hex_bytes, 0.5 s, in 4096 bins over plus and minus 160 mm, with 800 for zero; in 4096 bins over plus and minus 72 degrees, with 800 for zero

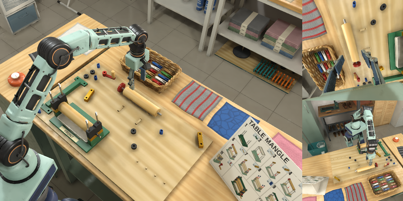R -30 1072 949, 0 100 -1, -65 0 -76, 68. Base. Camera 1253, 3 79 61, 100 -3 0

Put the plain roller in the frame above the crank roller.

8027F9A19800800800821800800800
